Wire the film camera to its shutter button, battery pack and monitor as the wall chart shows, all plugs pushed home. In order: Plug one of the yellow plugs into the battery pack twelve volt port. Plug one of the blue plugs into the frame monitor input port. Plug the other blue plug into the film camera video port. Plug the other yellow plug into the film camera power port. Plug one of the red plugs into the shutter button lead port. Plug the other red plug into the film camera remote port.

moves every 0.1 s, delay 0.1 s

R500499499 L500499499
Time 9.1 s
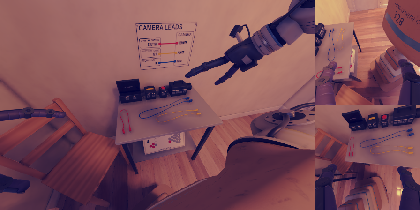C542 R537544335454579540588536530126t500426646i500574647e612500270 L436550278573566519520507402126t500575646i500426647e371524215 E464542

hold
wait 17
B501497498
B504490493
B507480486
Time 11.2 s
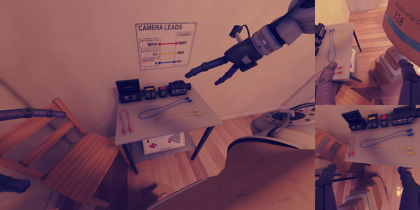C542 R537544335454579540589536530126t500426646i500574647e612500270 L436550279573566519520507402126t500575646i500426647e371524215 E464542

B510470479
B513460472
R503499500 B515452466
B517446461
B519439456
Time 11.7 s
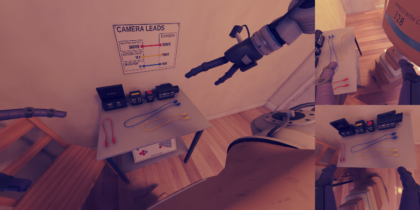C542 R537545335454580540589536529126t500426646i500574647e613500270 L436550279573566519520507402126t500575646i500426647e371523215 E464542

B520436455
B520435454
B521433453
B520437456
B519440458
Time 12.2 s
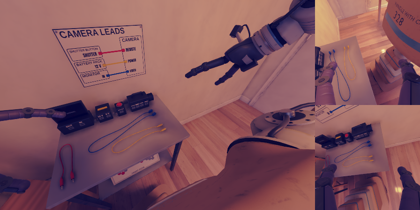C542 R537544335454579540588536530126t500426646i500574647e610500268 L436550278573566519520507402126t500575646i500426647e369524209 E464542

B517444461
B515451466
B512461472
B510470478
B507481486
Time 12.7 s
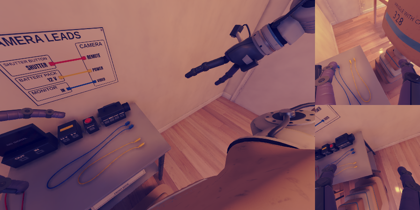C542 R536544334454579540588536530126t500426646i500574647e610500268 L435550278573566519520507402126t500575646i500426647e369524211 E464542

B503490493
hold
hold
hold
L501499500
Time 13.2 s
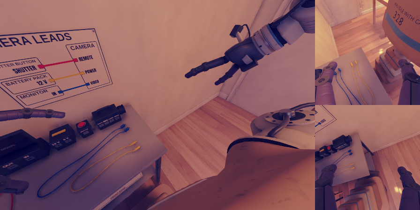C542 R536544335454579540588536530126t500426646i500574647e612500270 L435550278573566519520507402126t500575646i500426647e371524215 E464542

hold
hold
hold
hold
R499499501499502502500
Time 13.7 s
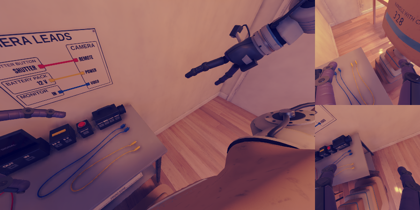C542 R537544335454579540588536530126t500426646i500574647e612500270 L436550278573566519520507402126t500575646i500426647e371524215 E464542

R497501506497505506500
R494503513494510511500e506510520
R491505518491514516500e508516528
R488508523487519520500e509521535
R485513527483522523500e507525541
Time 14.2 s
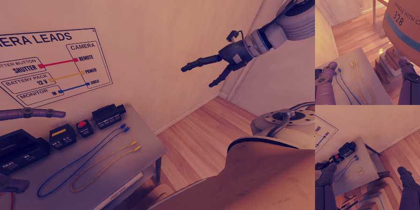C542 R534546340448576540585551514126t500426646i500574647e614504277 L436550278573566519520507402126t500575646i500426647e371523215 E464542

R481519529480525524500e505529545
R477526530476528525500e500535550
R471534528472529525500e494540554
R467540525469530524500e488544554
R462545519468530522500e481545552
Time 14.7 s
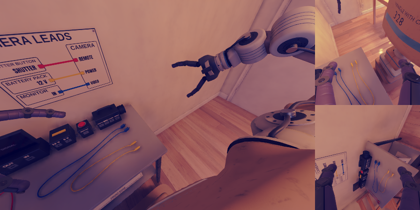C542 R520560357434565537543574448126t500426646i500574647e615521301 L436550278573566519520507402126t500575646i500426647e371524214 E464542

R459549511468528518500
R457550502469526515500
R455550495470525512500e461543541
R457546489473523509500e460538534
R460541484477519507500e459534526
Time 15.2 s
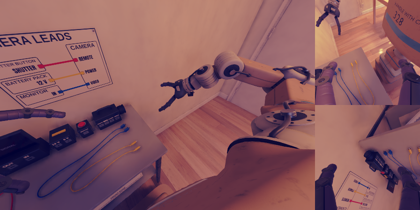C542 R498587360432566532488534407126t500426646i500574647e601544325 L436550278573566519520507402126t500575646i500426647e371524214 E464542

R465535481481516505500e462529520
R470528481485514503500e465522517
R476522483488511502500
R482514487492507502500
R490508491495504501500
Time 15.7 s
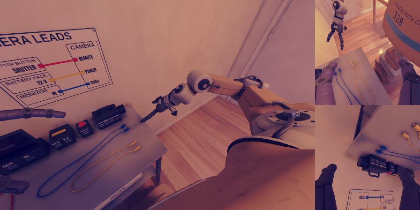C542 R482603352435570528462503407126t500426646i500574647e583557336 L436550278573566519520507402126t500575646i500426647e371523214 E464542

R496503495
hold
hold
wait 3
R501497498
R501496498
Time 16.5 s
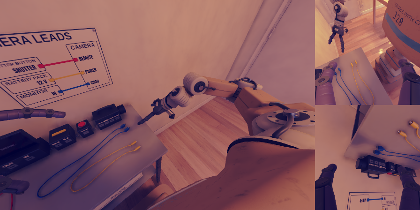C542 R480605350435571528460500408126t500426646i500574647e579560337 L436550278573566519520507402126t500575646i500426647e371523214 E464542

hold
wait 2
E505501
E526506
E558513
E590520
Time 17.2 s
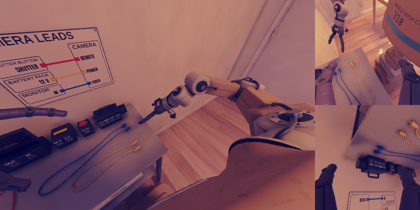C542 R483604351436571530458500409126t500426646i500574647e582559335 L437550280573566517517507402126t500575646i500426647e371523217 E466543

E609523
E610523
E589519
E554512
hold
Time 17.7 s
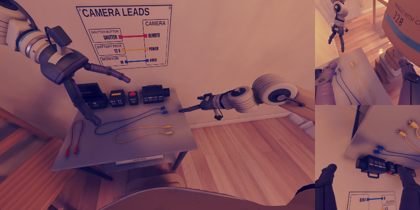C548 R543602342458571557419500441126t500426646i500574647e622557280 L468547303572566479467507406126t500575646i500426647e380521281 E495549

hold
hold
hold
hold
hold
Rt500507500i500493500 L502503499503503500500t500493500i500507500
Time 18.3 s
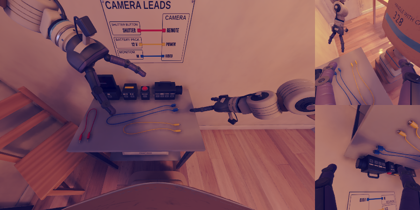C550 R553602338464571561414500449126t500426646i500574647e625557269 L475547305570566473459507409126t500575646i500426647e385521291 E500550

Rt500512500i500488500 L505508500507506499500t500488500i500512500
Rt500511500i500489500 L510516502512512498500t500489500i500512500
Rt500509499i500490499 L514524503517517497500t500491500i500511500
Rt500507500i500489500 L517530503521521497500t500493500i500511500
Rt500505500i500489500 L519533504525524497500t500495500i500511500
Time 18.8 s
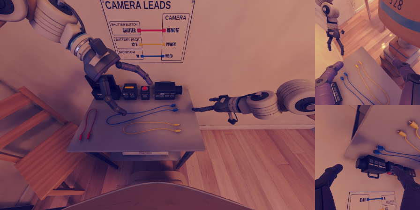C550 R553602338464571561414500449102t500440646i500559647e625557269 L480556307567569473442525423103t500560646i500441647e389522294 E500550

Rt500506500i500488500 L520536504527526496500t500495500i500511500
Rt500506500i500489498 L520535504526525496500t500494499i500511497
Rt500507500i500489493 L520535504526525496500t500492500i500511493
Rt500508500i500488487 L520536504527525496500t500492500i500512487
Rt500508498i500488486 L520536505527525496500t500492498i500512486e518506508
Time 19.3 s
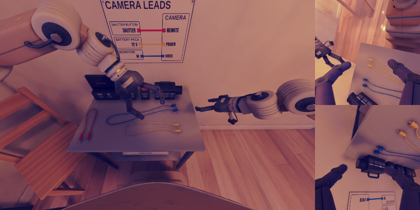C550 R553602338464571561414500449074t500450646i500540643e625557269 L491576310559577478420555477074t500550646i500460642e399525299 E500550

Rt500508495i500489490 L519535504526525496500t500492495i500511491
Rt500508492i500489496 L520536504527526496500t500492492i500511496
Rt500509489i500490499 L520536504527525496500t500491489i500510499
Rt500511489i500495500 L520536504527525495500t500489488i500506499
Rt500509492i500495500 L520536505527525495500t500491492i500505499
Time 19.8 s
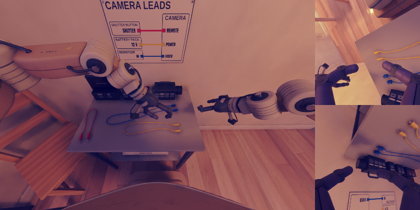C550 R553602338464571561414500449043t500464636i500523631e625557269 L502596313557582488429556542043t500536636i500476631e409530303 E500550

Rt500507496 L519537505527525496500t500493496i500503500
Rt500506499 L519537504527526496500t500494499
Rt500505500 L519535504527525495500t500495500e518517502
Rt500504500 L519536505527525495500t500496500
Rt500505499i500496498 L517532504524522496500t500495499i500504498
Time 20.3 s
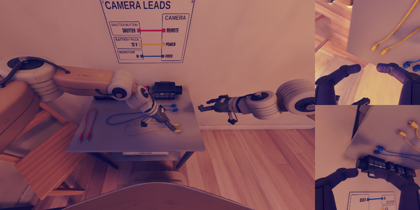C550 R553602338464571561414500449028t500475630i500520631e625557269 L513616316560580500465526590028t500525630i500480631e419539305 E500550

Rt500504500i500500499 L514527504520518497500t500496500i500500499
Rt500502499i500496498 L510519502515513497500t500498499i500504498
Rt500501500i500502501 L506512501510509498500t500499501i500498501
L502504501505504499500
hold
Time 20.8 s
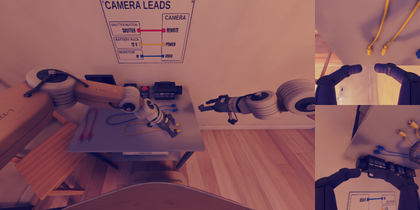C550 R553602338464571561414500449022t500479629i500517629e625557269 L519627318564577505491501600022t500521629i500482629e425547305 E500550

hold
hold
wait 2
L499497498
hold
hold
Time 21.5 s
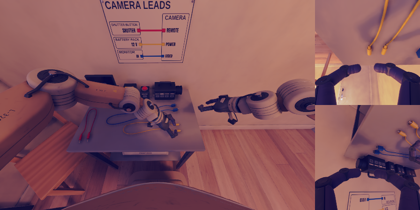C550 R553602338464571561414500449024t500480630i500520631e625557269 L519627318564577505492500600024t500520630i500480631e425547305 E500550

hold
L503504500
L507510501
L509516501
L508517501
L505516500
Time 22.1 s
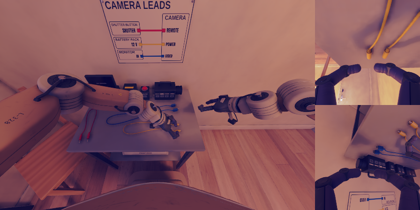C550 R553602338464571561414500449024t500480630i500520631e625557269 L522632318564577505492500600024t500520630i500480631e429551304 E500550

L501514498
L499510494
L499507491
L500505492
L500503493
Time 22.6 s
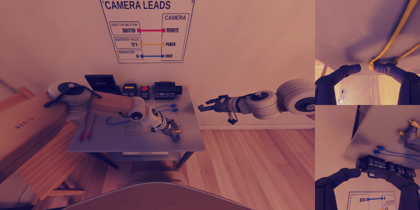C550 R553602338464571561414500449024t500480630i500520631e625557269 L523639316564577505492500600024t500520630i500480631e431556303 E500550

L499501495
hold
hold
Lt500501500
hold
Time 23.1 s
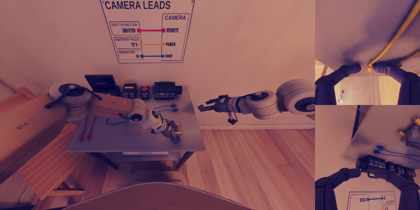C550 R553602338464571561414500449024t500480630i500520631e625557269 L523640315564577505492500600023t500520630i500480631e431557302 E500550

hold
hold
Lt500497500i500503500
Lt500495500i500505500
hold
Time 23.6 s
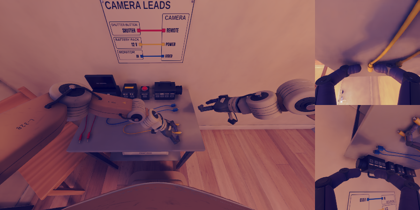C550 R553602338464571561414500449024t500480630i500520631e625557269 L523640315564577505492500600022t500519630i500481630e431557302 E500550

Lt500497500i500505500
Lt500498500i500505500
Lt500497500i500505500
Li500505500
Lt500497500i500505500
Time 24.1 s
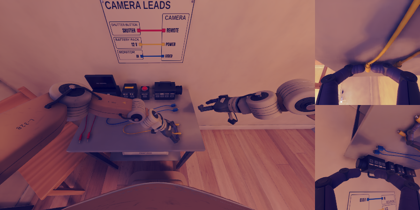C550 R553602338464571561414500449024t500480630i500520631e625557269 L523640315564577505492500600009t500514630i500488630e431557302 E500550

Lt500496498i500508496
Lt500490493i500517488
Lt500486489i500522482
Lt500489493i500518487
Lt500491495i500515491
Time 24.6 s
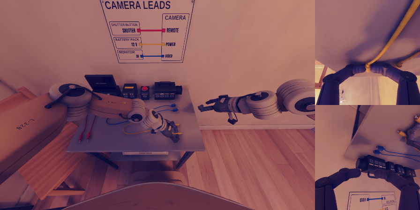C550 R553602338464571561414500449024t500480630i500520631e625557269 L523640315564577505492500600006t500513629i500490630e431557302 E500550

L499497499t500492496i500514492
L499494500
L497488501500499499500
L493483502500497500500
L484480507500492500500e484485504
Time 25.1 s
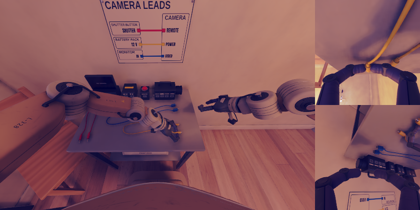C550 R553602338464571561414500449024t500480630i500520631e625557269 L523638316564576505492500600006t500513629i500490631e430556303 E500550

L474480512500487500500
L462484518500481500500
L453490523500476500500t500491495i500515491
L449494526500473499500t500489494i500517489
L448496527500472500500t500487492i500520486e465498494
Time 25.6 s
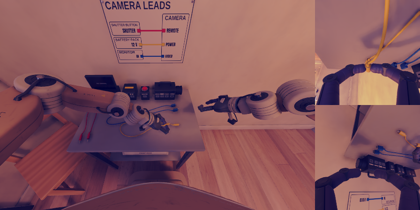C550 R553602338464571561414500449024t500480630i500520631e625557269 L504630325559577526460500591006t500513629i500490631e415551304 E500550

L448497527500473500500t500486491i500522483e472496494
L447498527500472500500t500484489i500525480e474497493
L448498526500473500500t500483488i500527478e478498493
L448497527500473500500
L448497528500472501500
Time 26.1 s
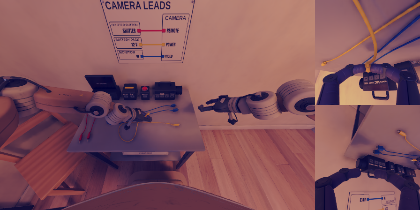C550 R553602338464571561414500449024t500480630i500520631e625557269 L477629341540576551421501561006t500513630i500490631e399549300 E500550

L448496528500472501500
L448496528500472500500
L449497528500472500500e497498499
L457501526500477501500e504498502
L466504524501482501500
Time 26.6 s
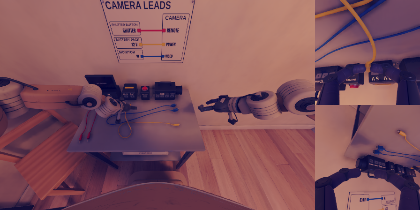C550 R553602338464571561414500449024t500480630i500520631e626557269 L449628356510577563401501515006t500513630i500490631e393548297 E500550

L478509519501487501500
L488511515500493501500t500483489i500526479
L495510511500497500500
L499507506t500483488i500527478
L500503502
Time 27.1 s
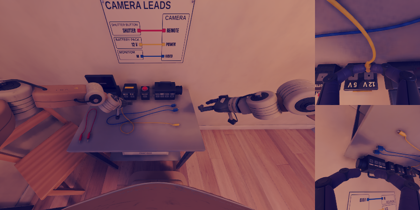C550 R553602338464571561414500449024t500480630i500520631e625557269 L440633365499577564400500498006t500512630i500490631e396551298 E500550

L499500500t500487491i500522483
Lt500491494i500517488
Lt500493496i500514491
hold
L499497503
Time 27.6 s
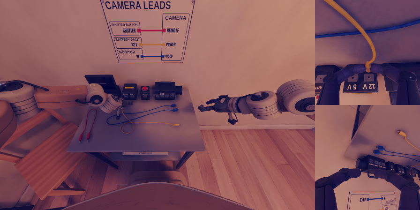C550 R553602338464571561414500449024t500480630i500520631e625557269 L440634366499577564400500499006t500513630i500490631e396552298 E500550

L499495507499500500500
L499493512498500500500
L499493513498500501500
L500494511
L500496508499500500500
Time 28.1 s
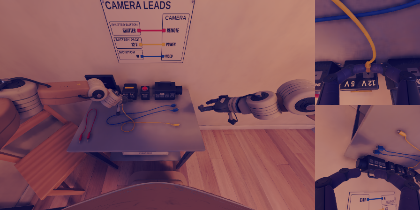C550 R553602338464571561414500449024t500480630i500520631e625557269 L440632371499578562400500499006t500513630i500490631e398551299 E500550

L499498505
L499499504
L499499503
L499499502
Lt500492495i500515490
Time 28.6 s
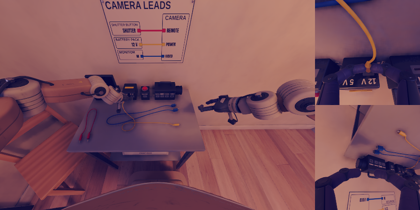C550 R553602338464571561414500449024t500480630i500520631e625557269 L440632374499579562400500499006t500513630i500490631e401550300 E500550

L499498501t500490494i500518487
Lt500488493i500521485
Lt500486491i500523482
Lt500484489i500526479
L499499501t500483488i500527477
hold
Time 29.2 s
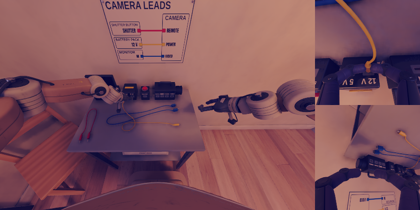C550 R553602338464571561414500449024t500480630i500520631e625557269 L440632374499579562400500499006t500513630i500490631e401550300 E500550

L499498502
L499498503
hold
L499498503
L499498504
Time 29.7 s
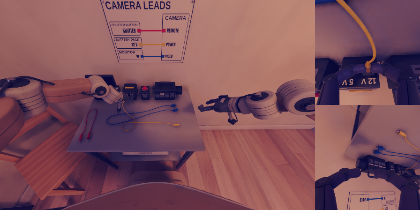C550 R553602338464571561414500449024t500480630i500520631e625557269 L440632375499579562400500499006t500512630i500490631e401551300 E500550

L499498504
L499498504
L499498505
L499498506
hold
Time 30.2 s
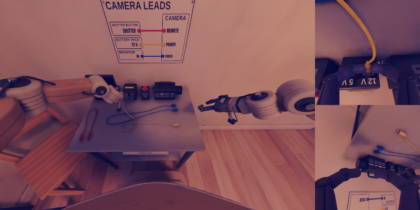C550 R553602338464571561414500449024t500480630i500520631e625557269 L440632376499579561400500499006t500512629i500490631e402551301 E500550

L499497506
L499497506
L499497506
L499497504
L499497504
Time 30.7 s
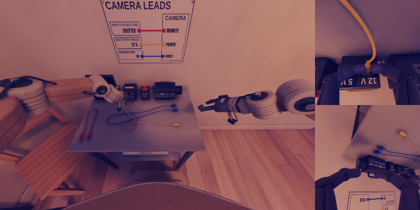C550 R553602338464571561414500449024t500480630i500520631e625557269 L440632377499579561400500499006t500513630i500490630e403551301 E500550

hold
hold
L499498502
L499498500
L499498498
L499498497
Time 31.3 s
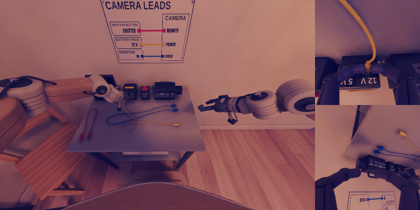C550 R553602338464571561414500449024t500480630i500520631e625557269 L440632377499579562400500499006t500512630i500490630e402551301 E500550

L499498496t500484490i500526480
Lt500488492i500521484
Lt500489493i500520486
Lt500487491i500522483
Lt500489493i500518487
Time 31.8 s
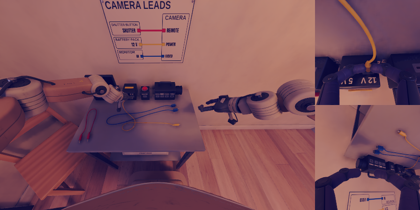C550 R553602338464571561414500449024t500480630i500520631e625557268 L440632376499579562400500499006t500512630i500490631e402551300 E500550

Lt500496498i500507496
Lt500501500i500499500
Lt500504500i500497500
Lt500506500i500495500
Lt500509500i500489499
Lt500505500i500492500
Li500495500
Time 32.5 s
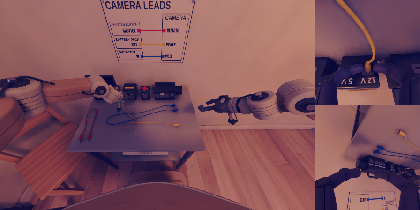C550 R553602338464571561414500449024t500480630i500520631e625557269 L440632376499579562400500499021t500520630i500483631e401551300 E500550

Li500499500
L500498499
R499499499
R497501501501497499500 L500496498
R494504503502492498500 L499494496
R489509507504485497500 L499488493
R485513511505478497500 L499482489
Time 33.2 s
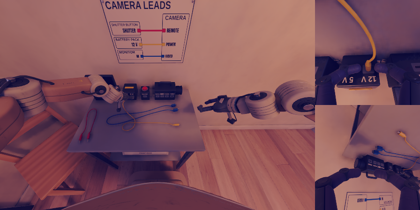C550 R552603339462571559417502444024t500480630i500520631e625558269 L440631375499579562400500499025t500521630i500480631e401550300 E500550

R481517513506471496500 L498475482501502500500e486484497
R478519516507467495500 L497471474501505500500
R477520517508466494500 L495469466502510499500
R476519517508466494500 L493469459503515499500
R476520517508466494500 L490470453504520499500
